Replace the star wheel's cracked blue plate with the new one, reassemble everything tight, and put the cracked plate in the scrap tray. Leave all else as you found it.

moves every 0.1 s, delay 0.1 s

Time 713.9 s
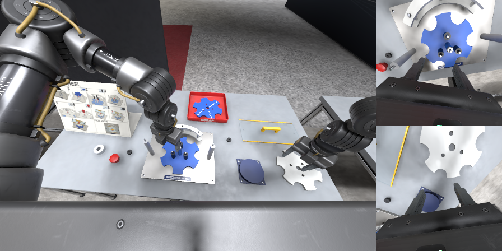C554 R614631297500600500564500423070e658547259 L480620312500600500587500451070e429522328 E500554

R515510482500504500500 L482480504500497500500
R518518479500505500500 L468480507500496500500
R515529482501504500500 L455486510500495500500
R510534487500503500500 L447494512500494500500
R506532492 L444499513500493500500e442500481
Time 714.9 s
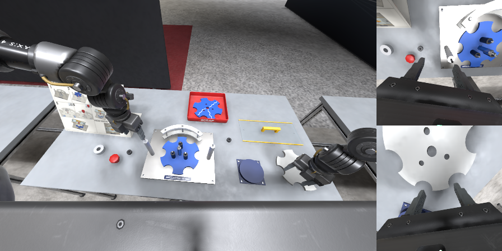C554 R622651287500600500559500419070e659552249 L438613321500600500595500468070e380520309 E500554

L444508507500493500500e456513466
L445510506500494500500
L445512505500494500500
L446515503500494501500
L447518502501494501500
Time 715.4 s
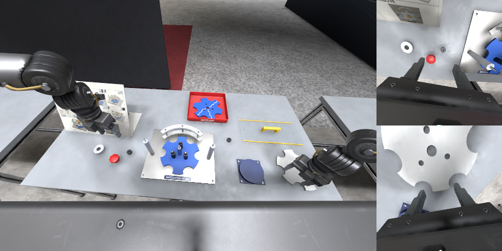C554 R622651288500600500559500419070e659552250 L409618324501600500598499480070e360528291 E500554

L448522502501494501500
L451527501500494500500e482517475
L456533500500494500500
L463538501501495501500
L472540500501497501500e493527491
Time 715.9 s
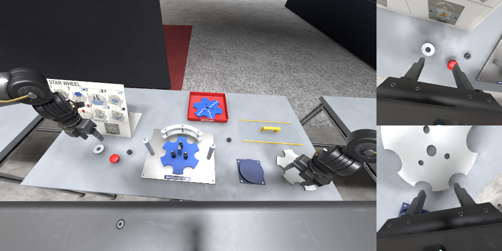C554 R622651288500600500559500419070e660552250 L385632324501600500599499490070e351538280 E500554

L483536500500498501500
L491528500
Re500499500 L497520501e500513501
L499514500501500500500e500512500
L500508500
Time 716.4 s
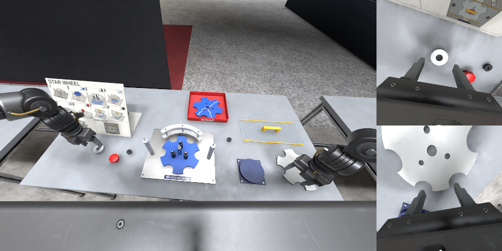C554 R622650287500600500558500419070e659551249 L378646324500600500600500492070e351547279 E500554

L500504500
hold
hold
hold
hold
R500504499 L500505500
